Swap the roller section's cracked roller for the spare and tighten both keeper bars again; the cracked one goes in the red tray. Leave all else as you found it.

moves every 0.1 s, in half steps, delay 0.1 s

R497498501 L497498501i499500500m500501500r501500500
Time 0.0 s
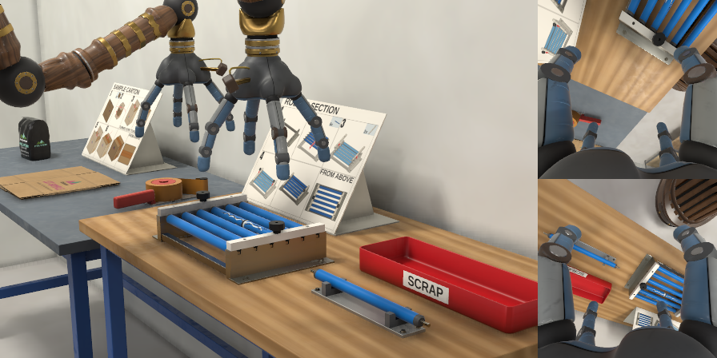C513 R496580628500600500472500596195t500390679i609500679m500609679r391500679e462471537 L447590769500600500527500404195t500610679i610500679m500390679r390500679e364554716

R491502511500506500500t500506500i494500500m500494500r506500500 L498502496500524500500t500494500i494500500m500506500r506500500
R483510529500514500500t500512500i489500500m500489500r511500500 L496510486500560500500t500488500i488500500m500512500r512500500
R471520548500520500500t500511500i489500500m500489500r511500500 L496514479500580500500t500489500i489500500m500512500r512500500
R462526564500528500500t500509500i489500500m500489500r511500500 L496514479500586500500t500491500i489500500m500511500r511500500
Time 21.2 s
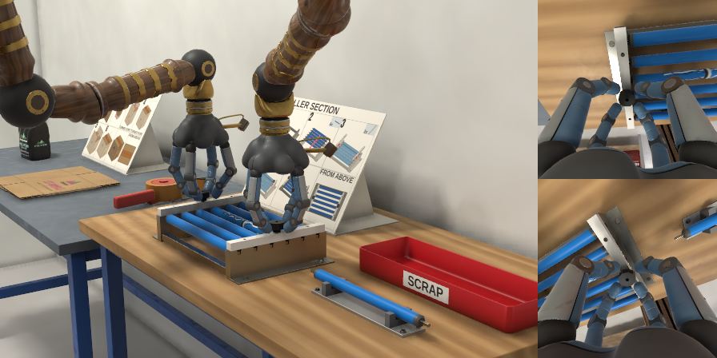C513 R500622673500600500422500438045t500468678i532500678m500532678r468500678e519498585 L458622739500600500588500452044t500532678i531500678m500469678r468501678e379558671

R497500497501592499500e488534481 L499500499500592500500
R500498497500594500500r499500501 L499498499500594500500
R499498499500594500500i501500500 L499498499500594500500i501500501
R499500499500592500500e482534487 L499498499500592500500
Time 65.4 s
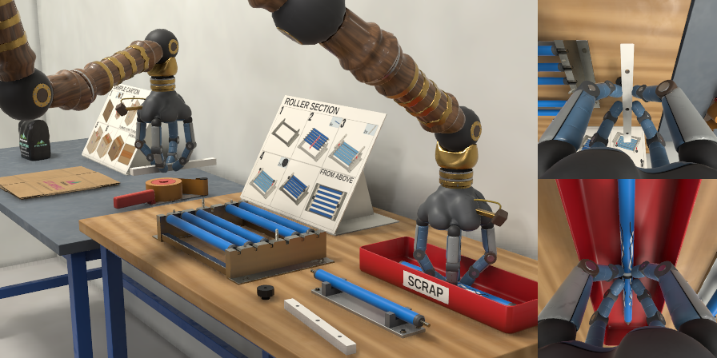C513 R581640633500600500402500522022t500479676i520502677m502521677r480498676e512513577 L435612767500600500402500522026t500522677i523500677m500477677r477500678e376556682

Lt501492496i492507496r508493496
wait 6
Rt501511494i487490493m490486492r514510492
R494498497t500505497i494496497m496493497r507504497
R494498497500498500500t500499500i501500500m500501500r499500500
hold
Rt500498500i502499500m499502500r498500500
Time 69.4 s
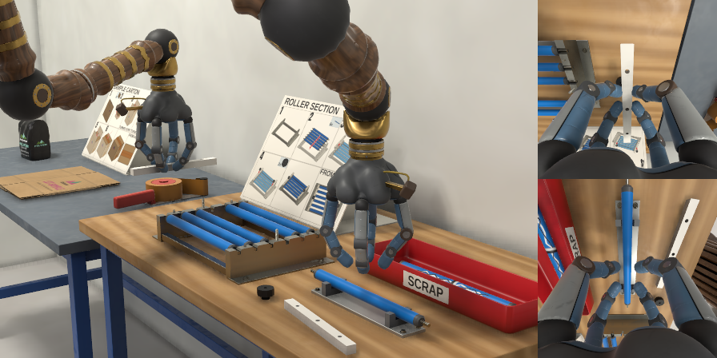C513 R538622613500600500402500522041t500470679i530500679m500531679r470500679e509514520 L435612767500600500402500522026t500522677i523500677m500477677r478500677e376556682

hold
R497520500
R497542500
R496552498
R497550500
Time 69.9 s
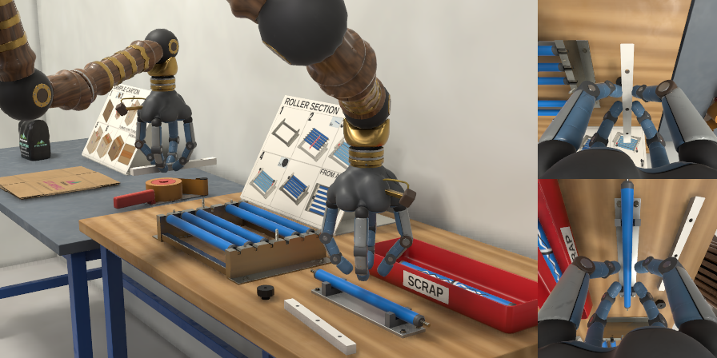C513 R538627613499600500402499522041t500470679i530500679m500531679r470500679e508516522 L435611767500600500402500522026t500522677i523500677m500477677r478500677e376556682

R497538500
R497524500
R497510497
hold
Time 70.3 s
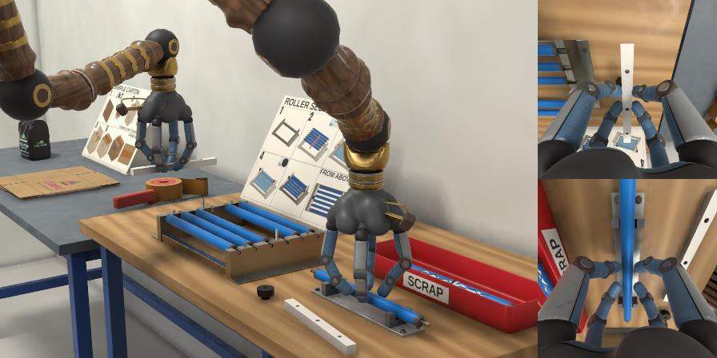C513 R538636614499600500402499522041t500470679i530500679m500531679r470500679e506520526 L435612767500600500402500522026t500522677i523500677m500477677r478500677e376556682

hold
hold
Rt500505500i495500500m500495500r505500500
Rt500511500i489500500m500489500r511500500
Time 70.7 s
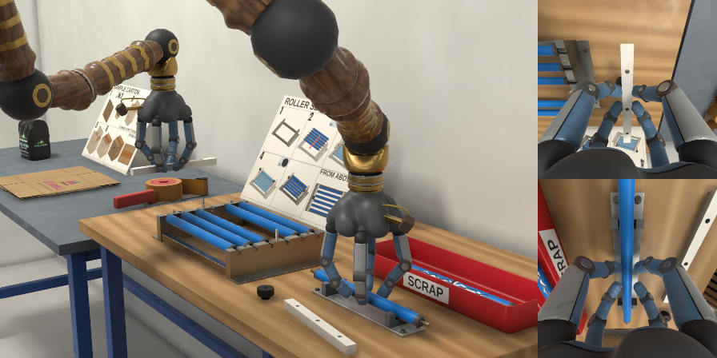C513 R538637613500600500402500522041t500470679i530500679m500531679r470500679e506520525 L435612767500600500402500522026t500522677i523500677m500477677r478500677e376556682

Rt500511500i489500500m500488500r511500500
Rt500503499i496500498m500496498r504500498
Rt500504496i492499494m499492494r507500495
Rt500508494i486499491m499486491r512501492
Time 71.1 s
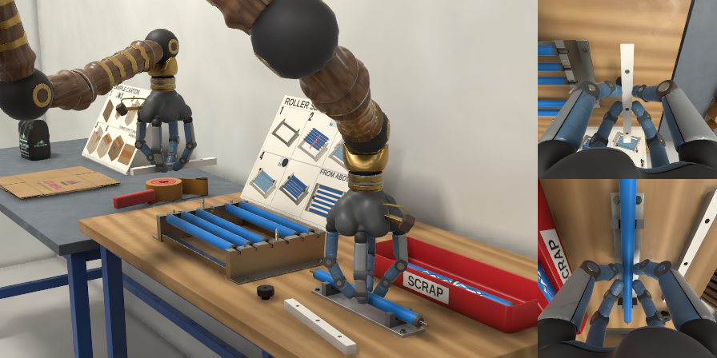C513 R538636613500600500402500522029t500476680i525501679m501525679r476499679e506520525 L435612767500600500402500522026t500522677i523500677m500477677r478500677e376556682

Rt500510494i486498492r513502492
Ri490497495m498490495r511502494
Rm497491495r510503495
Rt500507496i490495495
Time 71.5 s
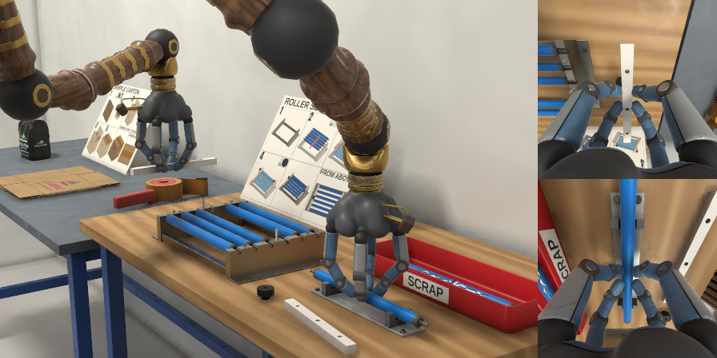C513 R538637613500600500402500522023t500478677i521502676m502521676r479498676e506520525 L435612767500600500402500522026t500522677i523500677m500477677r478500677e376556682

Rm496491495
R497492500
R497480500
R499464499i490494495m495491495r509504495
R499444499
R497426500
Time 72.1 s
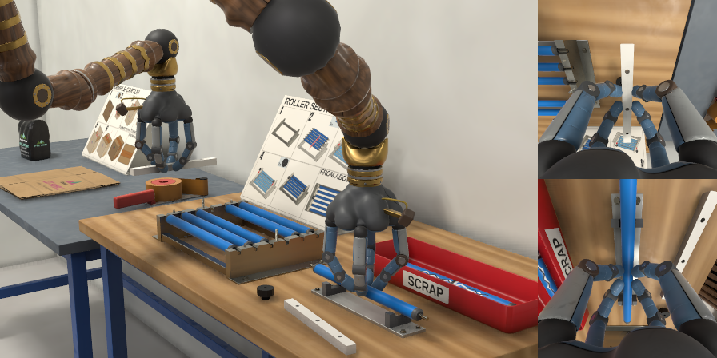C513 R538633613500600500402500522023t500478677i521502676m502521676r479498676e506518524 L435612767500600500402500522026t500522677i523500677m500477677r478500677e376556682

R496414501500498500500i490493495r509505495e522462482
R491414511e526462492
R482422531500500500500
R467442553t500508496i490492495m494491495
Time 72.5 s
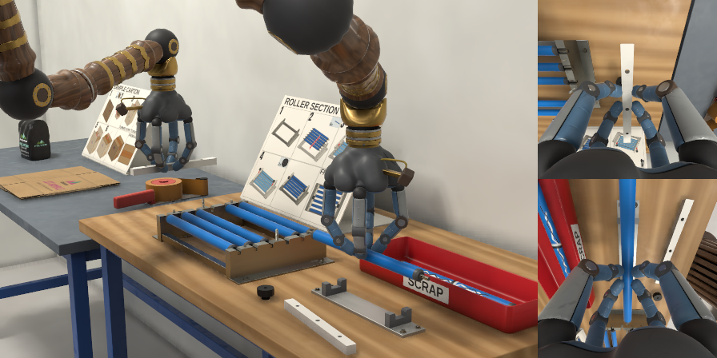C513 R537615614501600500402501521023t500478677i521502677m502521676r479498676e510511519 L435611767500600500402500522026t500522677i523500677m500477677r478500677e376556682

R457468571
R452490581
R452498581i490491495r509506496
R451500579
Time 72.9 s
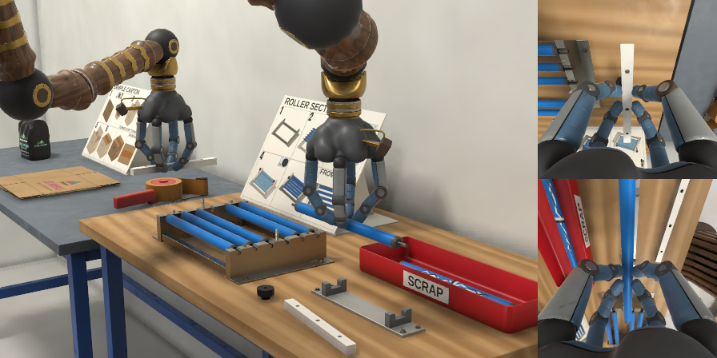C513 R529607629500600500402500522023t500478677i521502677m502521676r479498676e513511528 L435612767500600500402500522026t500522677i523500677m500477677r478500677e376556682

R450500578i491490494m493491495r509506495
R452500578
R451500579
R451500579e498506582
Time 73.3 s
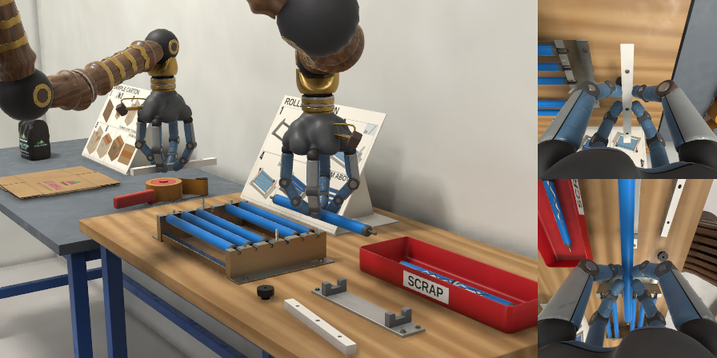C513 R519608647500600500402500522023t500478677i521502677m502521676r480498676e514515545 L435612767500600500402500522026t500522677i523500677m500477677r478500677e376556682

R451500579i490490495m492491495r509507495e496504583
R452500578e492506582
R452500578e486506582
R452498578e485502583
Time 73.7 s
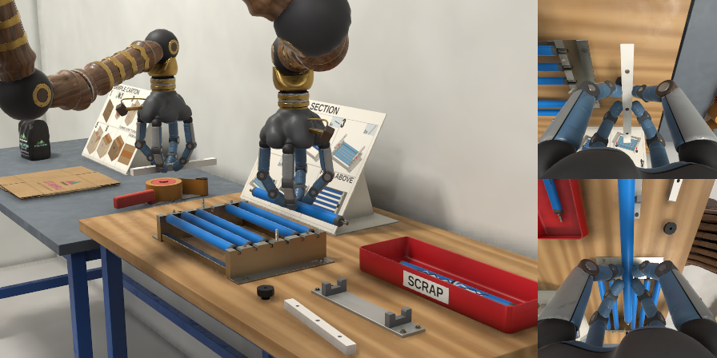C513 R508608665500600499402500522023t500478677i521501677m502521676r479499676e513516563 L435612767500600500402500522026t500522677i523500677m500477677r478500677e376556682

R452500578t501508495m491491495e482500583
R454500576e479500583
R454498576e476496583
R452500578e472494584
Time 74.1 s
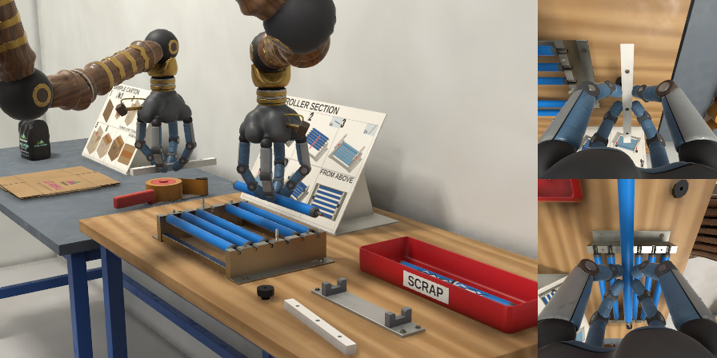C513 R498609683500600499402500522023t500478677i521501677m502521676r479499676e508517581 L435612767500600500402500522026t500522677i523500677m500477677r478500677e376556682

R452500578e468492585
R455504575e464492584
R457512574t501508496m490491495r509508495e458492581
R466528554e457498565
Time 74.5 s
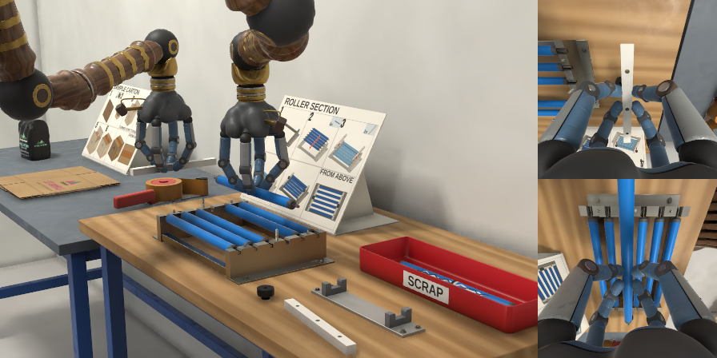C513 R487610701500600499402500522023t500478677i521501677m502521676r479499676e501515600 L435612768500600500402500522026t500522677i523500677m500477677r478500677e376556682

R482548525e464508537
R496550504
R502538496
R502520496
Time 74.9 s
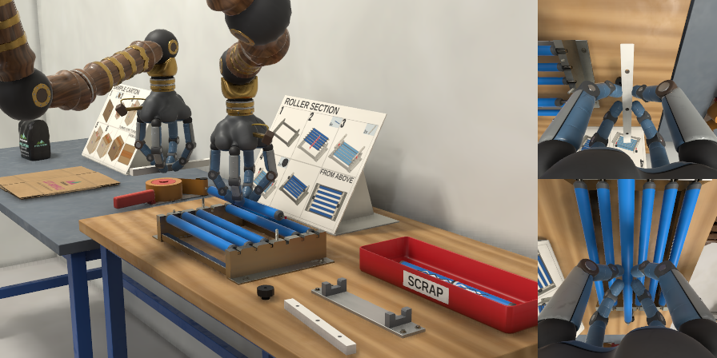C513 R482619709500600499402500521023t500478677i521501677m502521677r479499676e493516610 L435612768500600500402500522026t500522677i523500677m500477677r478500677e376556682

hold
Rt501508496r509509495
R499498496
hold
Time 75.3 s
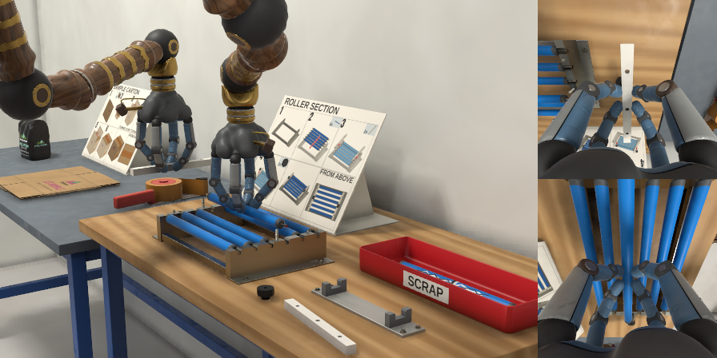C513 R483622709500600500402500522023t500478677i521501677m502521677r479499676e492517610 L435612767500600500402500522026t500522677i523500677m500477677r478500677e376556682

hold
hold
R502498496
hold
hold
